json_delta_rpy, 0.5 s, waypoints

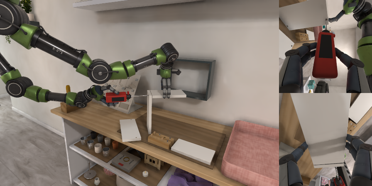R 650 -594 1023, 1 -2 -100, -79 -61 0, 93, tips 0 -53 145, 12 57 147, -12 57 147. L 449 -415 1012, 31 -95 -10, -19 -16 97, 35, tips 0 25 145, 12 -27 145, -12 -27 146. Base. Camera -201 -1008 1314, 79 54 -30, 57 -82 1

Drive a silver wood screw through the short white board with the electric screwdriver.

{"right": {"position": {"x": -4.0, "y": 3.4, "z": -1.5}, "rotation": {"roll": 0.4, "pitch": 0.6, "yaw": -0.9}, "grip": 0.62, "thumb": {"thumb_x": 0.0, "thumb_y": 41.2, "thumb_z": -6.4}, "index": {"index_x": 0.0, "index_y": -35.2, "index_z": -2.0}, "middle": {"middle_x": 0.0, "middle_y": -36.8, "middle_z": -2.8}}, "left": {"position": {"x": 5.5, "y": -5.6, "z": 2.7}, "rotation": {"roll": 0.1, "pitch": -0.4, "yaw": 0.1}, "grip": 0.16, "thumb": {"thumb_x": 0.0, "thumb_y": -35.9, "thumb_z": -18.0}, "index": {"index_x": 0.0, "index_y": 29.1, "index_z": -9.0}, "middle": {"middle_x": 0.0, "middle_y": 29.0, "middle_z": -10.0}}, "base": {"forward": 0.0, "left": -0.2, "turn_left": 0.0}}
